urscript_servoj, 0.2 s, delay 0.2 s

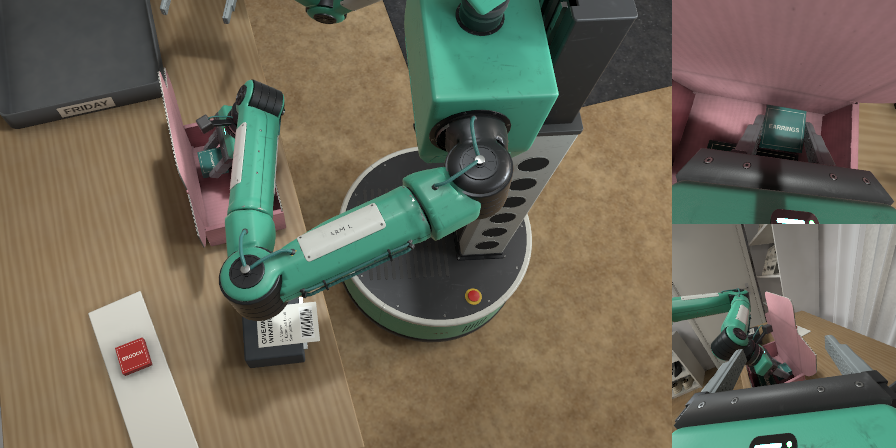R joints 33 22 0 116 -84 80 -31, 553 -148 287, 22 97 -12, 98 -22 2, 110. L joints 83 24 -97 117 -134 95 107, 555 51 61, 56 12 -82, 21 -98 0, 53. Torso joints 559. Base. Camera 332 730 1310, -2 -38 -92, -100 5 0
servoj([0.5713, 0.3848, 0.0077, 2.0192, -1.4711, 1.4003, -0.5436]) # right
rq_move(0) # right
servoj([1.4505, 0.4204, -1.6865, 2.0480, -2.3363, 1.6512, 1.8601]) # left
rq_move(133) # left
set_torso([0.559])
set_base([0.000, 0.000, 0.0000])

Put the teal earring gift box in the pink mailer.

servoj([1.4115, 0.4197, -1.7366, 2.0065, -2.3983, 1.5934, 1.8655]) # left
rq_move(153) # left
set_base([0.000, 0.000, -0.0004])
